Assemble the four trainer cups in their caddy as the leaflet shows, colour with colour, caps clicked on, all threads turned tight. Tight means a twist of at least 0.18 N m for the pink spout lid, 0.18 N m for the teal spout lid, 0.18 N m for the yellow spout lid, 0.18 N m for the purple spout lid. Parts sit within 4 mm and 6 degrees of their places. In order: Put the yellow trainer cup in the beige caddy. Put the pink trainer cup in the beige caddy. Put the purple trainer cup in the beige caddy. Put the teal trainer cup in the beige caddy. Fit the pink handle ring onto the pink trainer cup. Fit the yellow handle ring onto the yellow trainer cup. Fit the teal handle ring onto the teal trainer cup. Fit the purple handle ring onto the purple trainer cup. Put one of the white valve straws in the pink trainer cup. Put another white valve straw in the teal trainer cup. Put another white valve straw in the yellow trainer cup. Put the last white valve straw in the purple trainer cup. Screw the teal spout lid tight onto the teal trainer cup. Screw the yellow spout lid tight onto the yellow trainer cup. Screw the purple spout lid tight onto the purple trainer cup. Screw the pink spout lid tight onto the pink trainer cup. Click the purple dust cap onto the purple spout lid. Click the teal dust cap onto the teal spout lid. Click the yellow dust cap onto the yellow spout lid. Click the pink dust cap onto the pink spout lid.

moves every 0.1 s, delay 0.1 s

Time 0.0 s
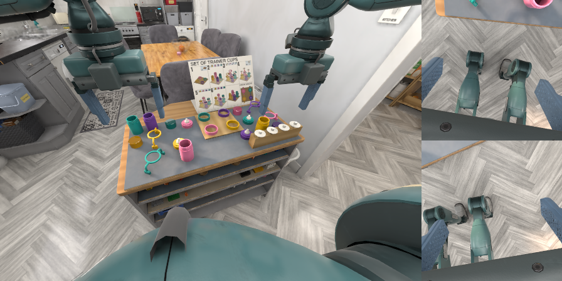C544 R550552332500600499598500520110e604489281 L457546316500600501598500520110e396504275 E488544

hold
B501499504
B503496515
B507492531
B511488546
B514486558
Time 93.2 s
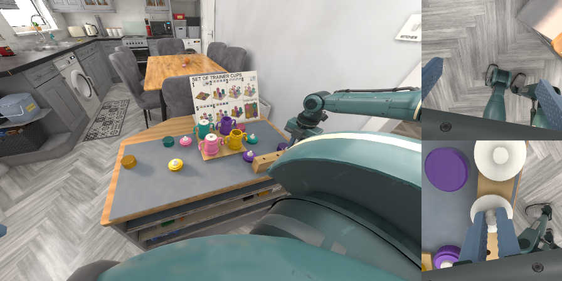C541 R587606355501600499560499420012e615525291 L385579262500600500572500570110e376527188 E462541

R500476500e502500493
R500461500e503499490
R498453501
R489451505
R476456510
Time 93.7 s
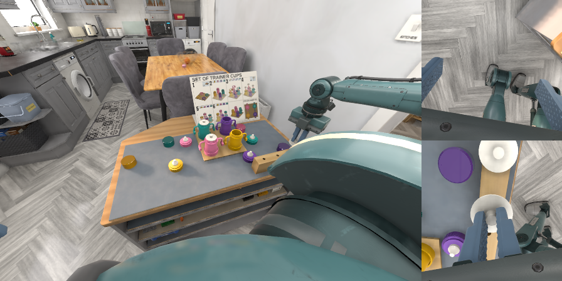C541 R587592355501600499560499420012e616524287 L385580262500600500572500570110e376527188 E462541

R464466515
R455477519
R450486522
R448492523
R448496522500499500500
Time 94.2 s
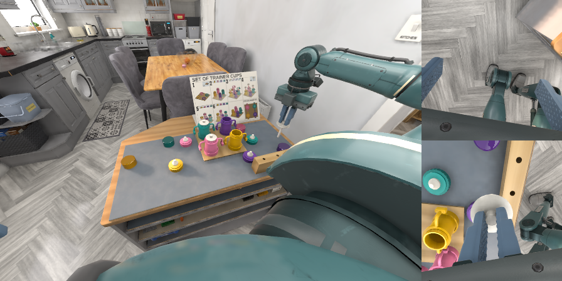C541 R566576365501600499559499420012e609531307 L385580262500600500572500570110e376527188 E462541

R448499522
R448504522
R449510522
R454519520
R462528517
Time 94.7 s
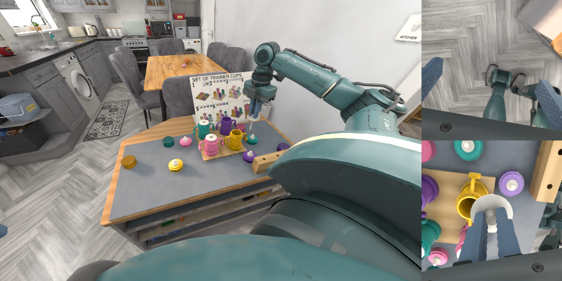C541 R539578376501600499560499420012e590545329 L385580262500600500572500570110e376527188 E462541

R478534510e488509508
R492533504
R500519501
R501508499
hold
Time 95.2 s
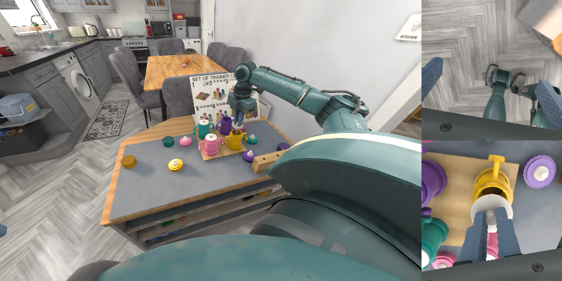C541 R531591380501600499560499420012e587548331 L385579262500600500572500570110e376527188 E462541

hold
R500511500
R500522500
R500523500
R500515500
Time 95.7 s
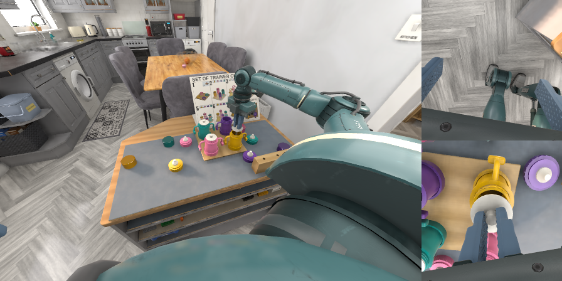C541 R531595379501600499560499420012e587548331 L385579262500600500572500570110e376527188 E462541

R500508500
R500505500
hold
hold
R500502500500500500517
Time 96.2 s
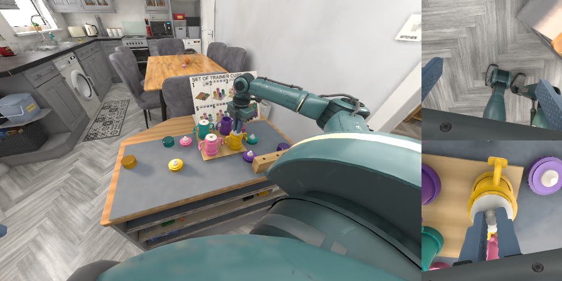C541 R531600380501600500560499420012e588549330 L385579262500600500572500570110e376527188 E462541

hold
hold
hold
R500498500
R501488500
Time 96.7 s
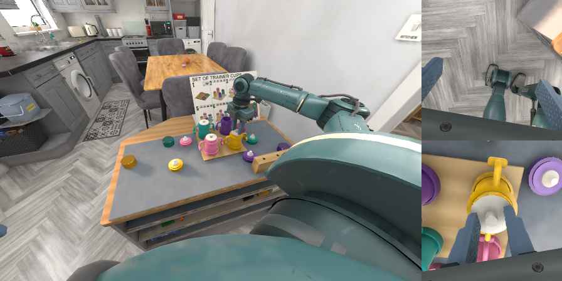C541 R531600379501600500560499420029e588549330 L385579262500600500572500570110e376527188 E462541

R504478499
R518471495
R534471491
R547478487
R552487485
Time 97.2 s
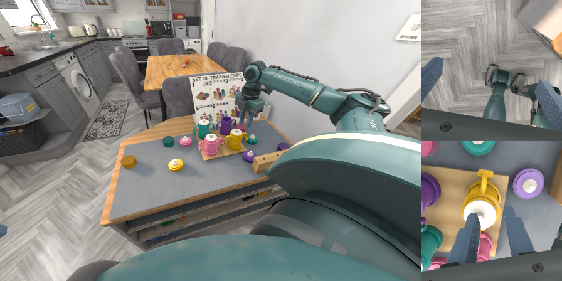C541 R544588376501600500560499420029e596542324 L385579262500600500572500570110e376527188 E462541

R555494485
R556499485
R556502486
R556504486
R556506486e515481465
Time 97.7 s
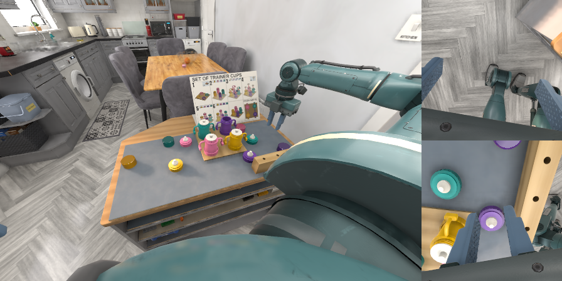C541 R573587368501600500560499420029e610526304 L385579262500600500572500570110e376527188 E462541

R555508485499501500500
R554511485
R552514486
R543516489
R532517492
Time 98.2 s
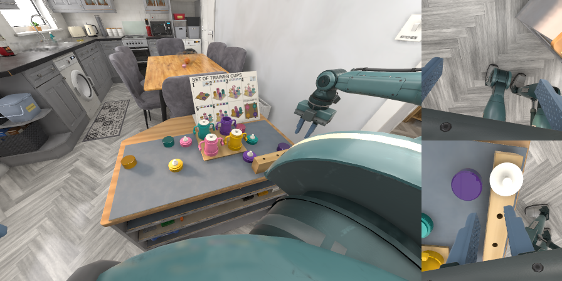C541 R599593361500600499560499420029e614521290 L385580262500600500572500570110e376527188 E462541

R517511495
hold
R500500500
hold
R500502500
R499510500
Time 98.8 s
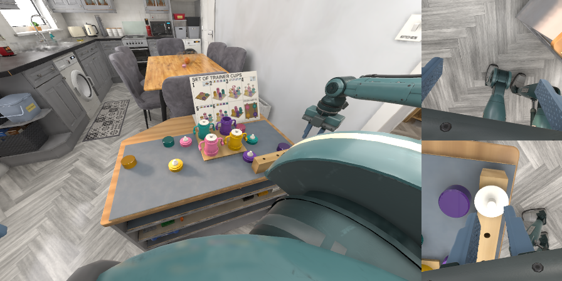C541 R604596360500600499560499420029e615521289 L385580262500600500572500570110e376527188 E462541

R499518500
R499522500
R500520500
R500514500501500500500
R500508500
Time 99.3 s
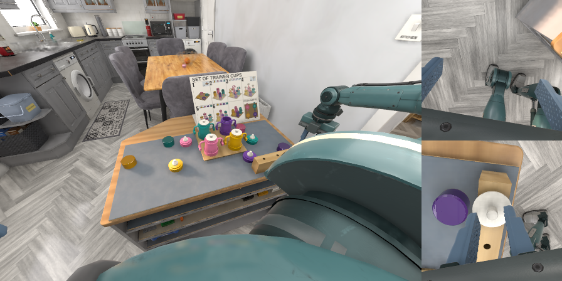C541 R603604360500600498560498420029e614522291 L385580262500600500572500570110e376527188 E462541

R499504500
hold
hold
R500499500500500500471
hold
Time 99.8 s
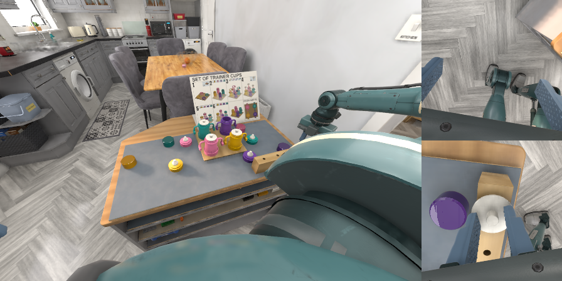C541 R603607360500600499560499420028e614522292 L385580262500600500572500570110e376527188 E462541

hold
hold
hold
hold
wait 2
R500490500
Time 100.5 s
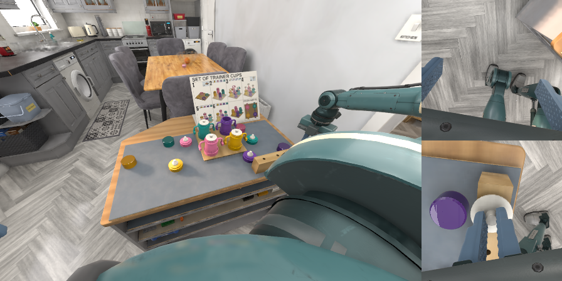C541 R603606360500600499560499420012e614522292 L385580262500600500572500570110e376527188 E462541

R500477500
R500462499
R499454500
R489454507e500499499
R477459514e497502512
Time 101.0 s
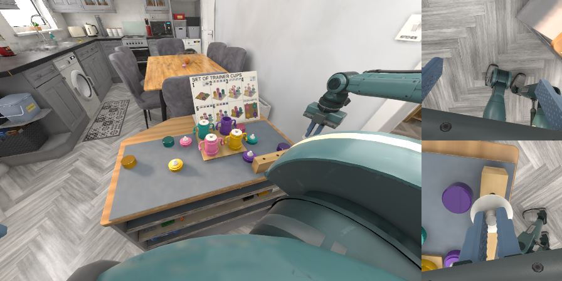C541 R602588361500600500560499420012e615519288 L385580262500600500572500570110e376527188 E462541

R465469521e494507524
R458479525
R454486528
R454490528
R453493529
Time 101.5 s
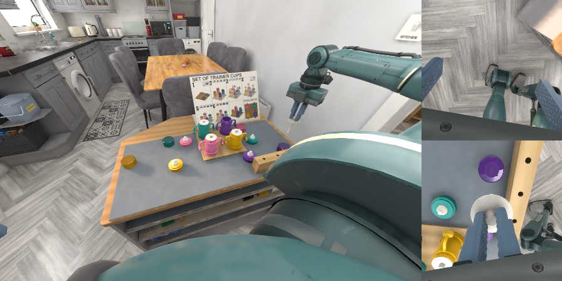C541 R581576374501600499559499420012e610526305 L385579262500600500572500570110e376527188 E462541

R453495529
R453497529
R453497528
R453499528e455531542
R453501529
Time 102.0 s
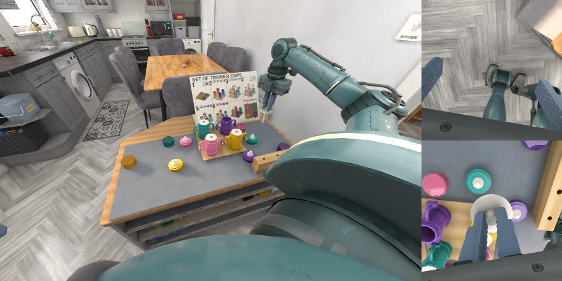C541 R556575389500600499559499420012e592545328 L385579262500600500572500570110e376527188 E462541

R453502529
R452505528e452503527
R453507529
R454510529
R458519526
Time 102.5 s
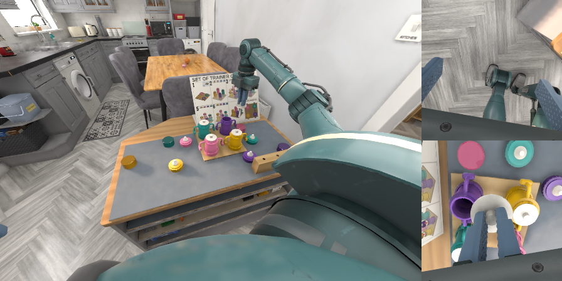C541 R532577403501600499559499420012e565548342 L385580262500600500572500570110e376527188 E462541

R465526522
R480531514
R493531506
R501522501
hold
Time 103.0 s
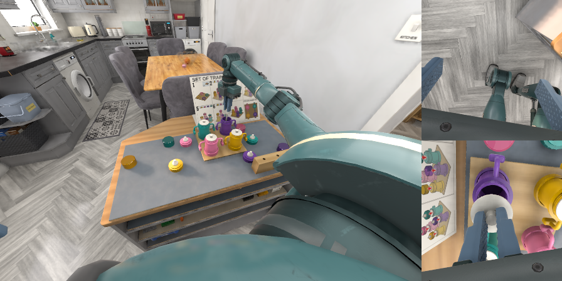C541 R522590409501600499559499420012e554550344 L385580262500600500572500570110e376527188 E462541

hold
hold
R501512500
R501523500500499500500
R500523500
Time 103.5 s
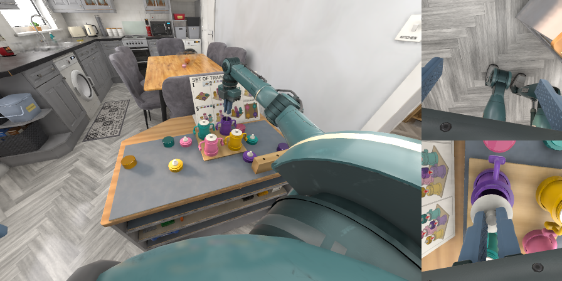C541 R522596409501600500560499420012e555553343 L385580262500600500572500570110e376527188 E462541

R500515501
R500509500
R500506500
hold
hold
hold
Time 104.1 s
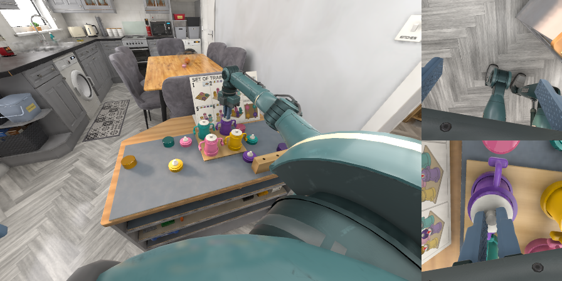C541 R522600409501600500560499420012e555555343 L385580262500600500572500570110e376527188 E462541

R500502500500500500517
hold
hold
hold
R500494500
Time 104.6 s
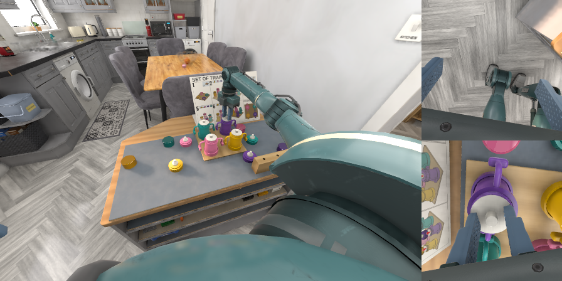C541 R522600409501600500560499420029e555555343 L385580262500600500572500570110e376527188 E462541

R501483500
R508476496500497500507
R519475490500490500500e525490497
R530486485500485500519
R537501482499482500500
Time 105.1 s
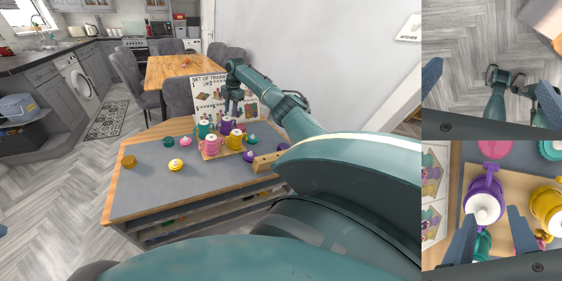C541 R529591406501600500569500428045e564552342 L385579262500600500572500570110e376527188 E462541

R538514481499481500526
R538522481499481501500
R538527480500481501516
R539532481500481500500
R533533483500483500500
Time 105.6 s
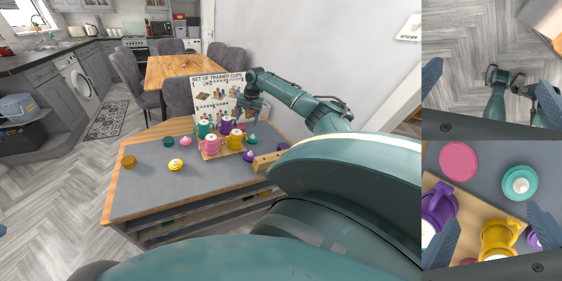C541 R549602396500600500590499456078e586552331 L385579262500600500572500570110e376527188 E462541

R524532488499488500500
R514523493500493500500
R506511497500497500500
R502502499
hold
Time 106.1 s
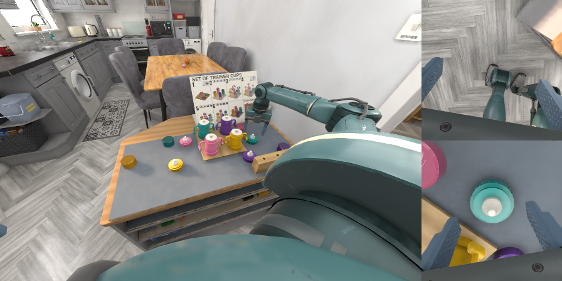C541 R556612392500600499595500467078e592550327 L385579262500600500572500570110e376527188 E462541

hold
R499512500
R499523500
R500528500
R501525500
R500517500
